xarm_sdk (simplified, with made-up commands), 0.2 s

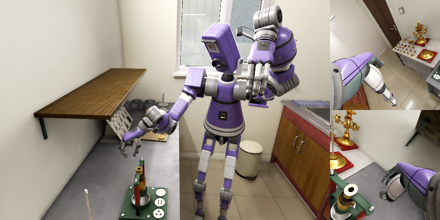R 583 -352 234, 9 -6 -99, 52 -85 10, 25, tips 15 28 123, 23 69 125, 6 69 124, -10 41 65. L 586 121 620, 0 0 -100, -100 0 0, 96, tips 15 12 123, 21 -106 124, 4 -106 125, -13 -107 122. Base. Camera 1240 104 783, -85 -36 -38, -39 92 0
right.set_servo_cartesian([583.4, -351.7, 234.0, 174.4, -2.9, 32.0])
right.set_gripper_position(225)
right.move_thumb(15.3, 28.5, 123.5)
right.move_index(23.0, 68.5, 125.2)
right.move_middle(6.3, 69.3, 124.5)
right.move_ring(-9.9, 40.7, 65.0)
left.set_servo_cartesian([585.6, 121.1, 620.3, 180.0, -0.1, -90.0])
left.set_gripper_position(850)
left.move_thumb(15.1, 12.0, 123.1)
left.move_index(21.1, -105.7, 124.2)
left.move_middle(4.0, -106.2, 125.3)
left.move_ring(-12.5, -106.9, 121.5)
base.move(0.0, 0.0, 0.0)

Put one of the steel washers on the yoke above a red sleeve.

right.set_servo_cartesian([544.1, -383.6, 218.1, 173.1, -3.6, 28.1])
right.set_gripper_position(295)
right.move_thumb(14.7, 22.3, 124.3)
right.move_index(23.3, 70.8, 125.7)
right.move_middle(6.3, 70.9, 125.4)
right.move_ring(-9.9, 40.6, 65.8)
left.set_servo_cartesian([585.8, 121.7, 620.0, 180.0, -0.1, -90.0])
